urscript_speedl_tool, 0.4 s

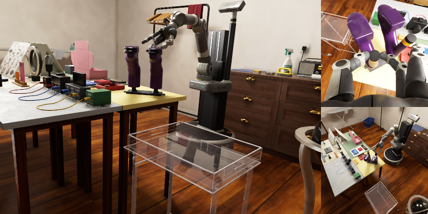R -10 4 1583, -42 68 -60, -83 -2 56, 26, tips 0 -26 174, 30 106 171, 0 23 177, -30 94 176. Base. Camera 1017, 1 23 97, 100 -6 0

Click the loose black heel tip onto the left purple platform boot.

speedl(in_tool([-0.001, 0.001, 0.000, 0.00, 0.00, 0.00]), a=5)
rq_move(198)
set_thumb([0.000, -0.056, 0.015])
set_index([0.000, -0.003, 0.001])
set_middle([0.000, 0.077, 0.028])
set_ring([0.000, 0.000, 0.000])
set_base([0.000, 0.000, 0.000])
